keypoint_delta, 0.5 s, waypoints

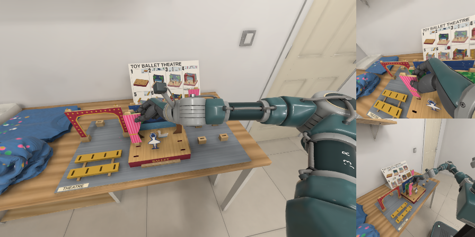R -144 297 359, -81 58 -8, -15 -8 99, 1, tips 17 39 124, 24 55 125, 7 55 126, -10 43 56, -22 42 51. Base. Head -17 40. Camera 500, 0 64 77, 100 0 0

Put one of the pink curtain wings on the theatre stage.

R500506500498499506500500497t500513495i498493497m499492496r500499501l501499501 B500500500 E500500
